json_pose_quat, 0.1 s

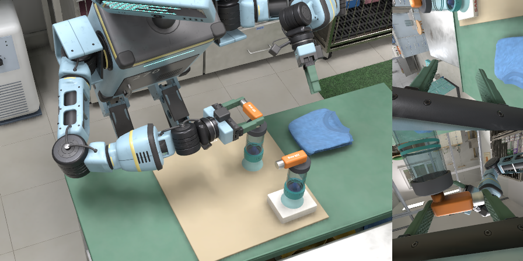R 497 99 206, -7 100 -1, -100 -7 -1, 83. L 538 281 249, 76 -10 -65, -56 40 -72, 68. Base. Camera 1535 -617 1446, -61 32 -73, 46 89 1
{"right": {"position": [0.497, 0.099, 0.206], "rotation": [0.485, -0.521, 0.481, 0.512], "gripper": 0.083}, "left": {"position": [0.538, 0.281, 0.249], "rotation": [0.327, -0.478, 0.771, -0.265], "gripper": 0.068}, "base": [0.000, 0.000, 0.000]}

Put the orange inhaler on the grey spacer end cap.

{"right": {"position": [0.497, 0.102, 0.197], "rotation": [0.484, -0.524, 0.481, 0.510], "gripper": 0.080}}
